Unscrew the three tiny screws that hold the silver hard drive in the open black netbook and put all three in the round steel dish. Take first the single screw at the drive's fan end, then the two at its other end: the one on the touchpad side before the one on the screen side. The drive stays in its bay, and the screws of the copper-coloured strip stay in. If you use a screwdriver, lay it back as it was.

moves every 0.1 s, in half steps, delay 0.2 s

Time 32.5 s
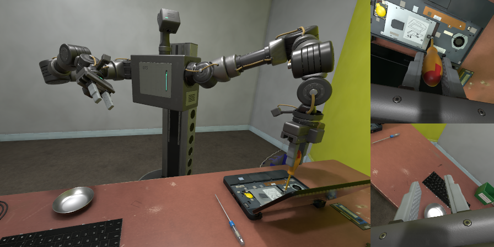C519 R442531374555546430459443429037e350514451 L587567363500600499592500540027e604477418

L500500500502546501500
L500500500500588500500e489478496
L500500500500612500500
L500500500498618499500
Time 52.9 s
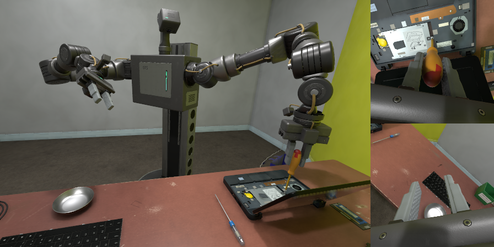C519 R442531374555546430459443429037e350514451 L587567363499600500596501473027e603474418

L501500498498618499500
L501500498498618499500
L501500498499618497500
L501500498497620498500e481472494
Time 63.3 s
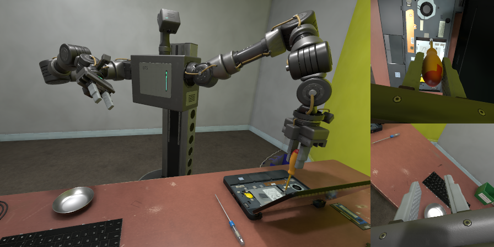C519 R442531374555546430459443429037e350514451 L587567363501600500522500402026e599468416

L498506499497380501500
L498506499498380499500
L498506499500378500500
L499506497499378502500
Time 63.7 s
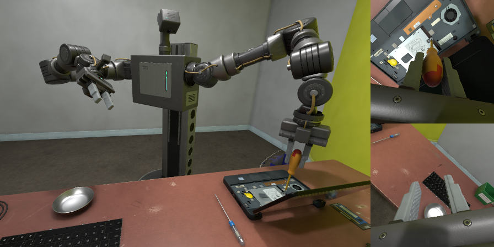C519 R442531374555546430459443429037e350514451 L587567363500600500586500449026e601472417

L500506500499386502500
L500506500500426500500
L500506500500466500500
hold
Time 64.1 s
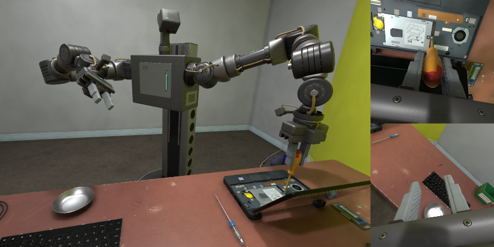C519 R442531374555546430459443429037e350514451 L587567363500600500596500527026e604477418

hold
hold
hold
hold
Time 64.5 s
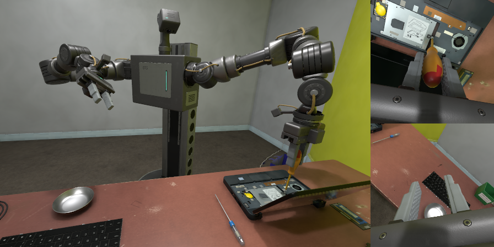C519 R442531374555546430459443429037e350514451 L587567363500600500591500541026e604478418

hold
L499506502
hold
hold
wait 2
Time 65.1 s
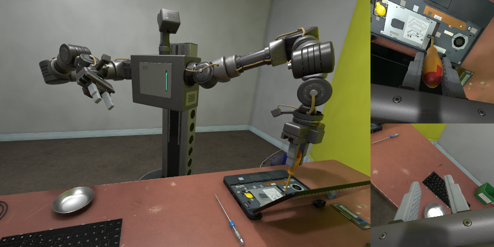C519 R442531374555546430459443429037e350514451 L587567363500600499591500541026e604478418

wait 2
L500504500
L500500500502506501500
L500500500502544501500
L500500500500586500500
L499500502500608500500
L499500502500614500500e487474495
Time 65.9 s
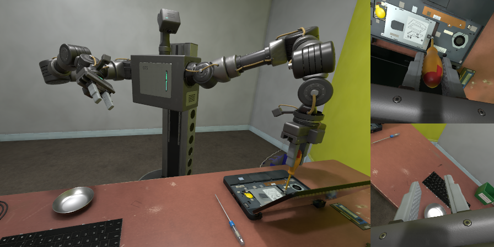C519 R442531374555546430459443429037e350514451 L587567363500600500595500530026e604477418

L500500500501616498500
L500500500501616498500
L500500500499616497500
L503500499498614499500
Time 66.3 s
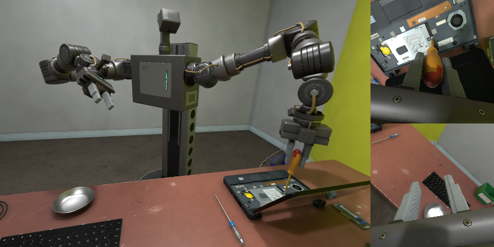C519 R442531374555546430459443429037e350514451 L587567363499600500590501456026e602473418

L503500499498614499500
L501500498498614499500
L501500498498616499500
L501500498498616499500
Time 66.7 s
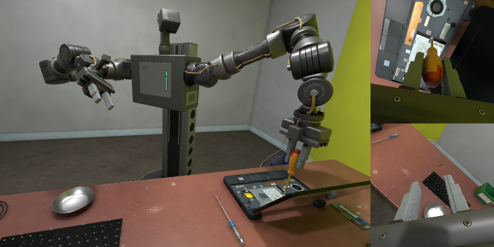C519 R442531374555546430459443429037e350514451 L587567363499600501531501405026e599469417

L500500500498616499500e479472493
L498500499498614499500
L498500499498616499500
L500500500498616499500
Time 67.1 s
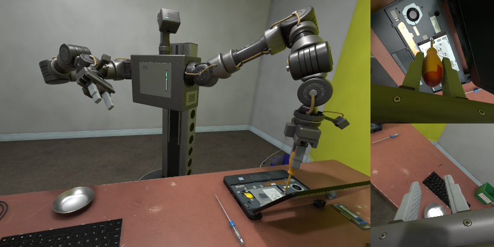C519 R442531374555546430459443429037e350514451 L587567363499600501454500411026e596464415

L500500500500616500500
L500500500500614500500
L500500500500614500500
L502500501498614499500
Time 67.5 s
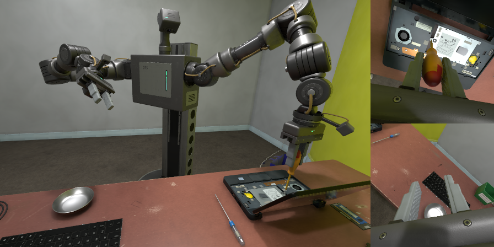C519 R442531374555546430459443429037e350514451 L586567363500600500404500471026e592460414

L502500501498616499500
L502500501498616499500
L502500501498614499500e470478488
L502500501498614499500
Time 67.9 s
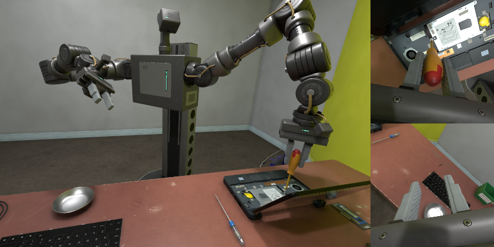C519 R442531374555546430459443429037e350514451 L586567363499600500413499549026e588456412

L503500499499614497500
L501500498499608497500
L501504498498572499500
L500506500498524499500
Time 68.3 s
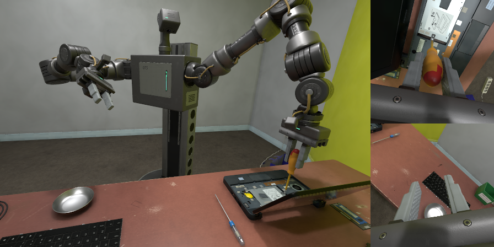C519 R442531374555546430459443429037e350514451 L586567363500600500473500596026e582452409

L500508500498462499500
L501506498500414500500
L501508498499390502500
L501506498499382502500
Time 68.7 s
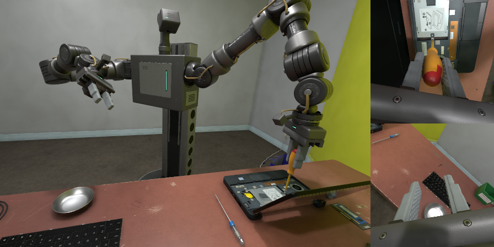C519 R442531374555546430459443429037e350514451 L586567363501600500495500600026e581452408

L498506499498382499500
L498506499500382500500
L498506499500384500500
L499506497499382502500
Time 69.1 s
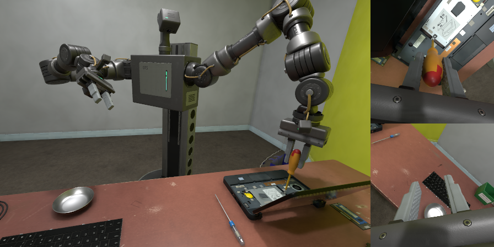C519 R442531374555546430459443429037e350514451 L587567363500600500427500568026e586455411

L501506498499384502500
L501506498499382502500e521522507
L500506500500382500500
L498506499500382500500
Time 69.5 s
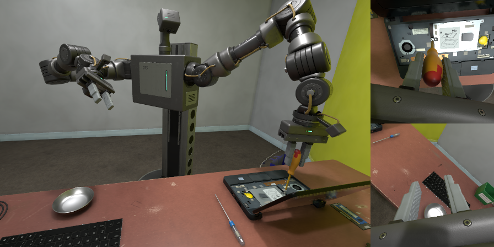C519 R442531374555546430459443429037e350514451 L587567363500600500400500495026e591459413

L498506499500384500500
L498506499499384502500
L498506499499384502500
L498506499499382502500
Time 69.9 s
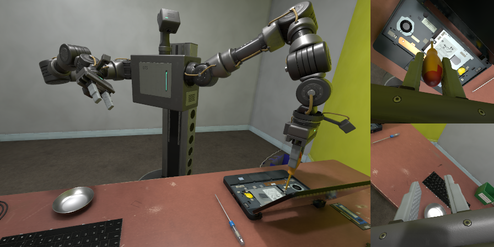C519 R442531374555546430459443429037e350514451 L587567363501600500434501425026e594463415

L498506499499382502500
L498506499499384502500
L498506499499384502500
L498506499499384502500e515522506
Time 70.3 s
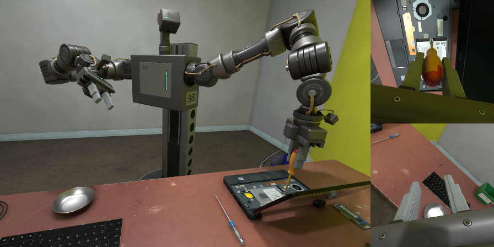C519 R442531374555546430459443429037e350514451 L587567363501600500508500400026e598467416

L498506499497382501500
L499506497497384501500
L499506497497384501500
L501506498499384502500
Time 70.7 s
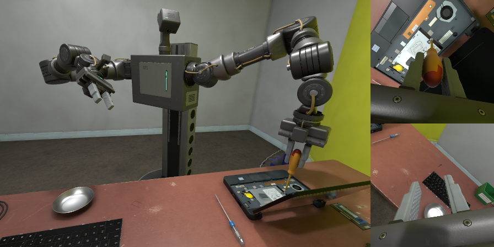C519 R442531374555546430459443429037e350514451 L587567363500600501576500436026e601472417

L500506500500384500500
L498506499500390500500
L498506499500426500500
hold
